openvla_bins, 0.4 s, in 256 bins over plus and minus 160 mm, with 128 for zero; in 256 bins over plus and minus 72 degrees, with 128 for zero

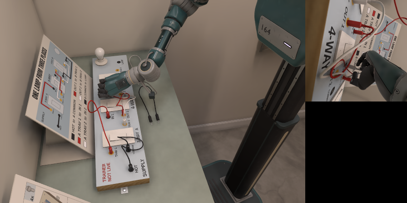R -203 -54 1038, -67 -3 74, -63 55 -54, 10, tips 18 29 106, 18 65 108, 7 44 74, -10 41 66, -21 39 59. Base. Camera 787, 1 -69 -72

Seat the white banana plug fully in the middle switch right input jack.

128 135 133 128 128 128 27 128 128 128 128 128 128 128 128 128 128 128 128 128 128 128 128 128 128
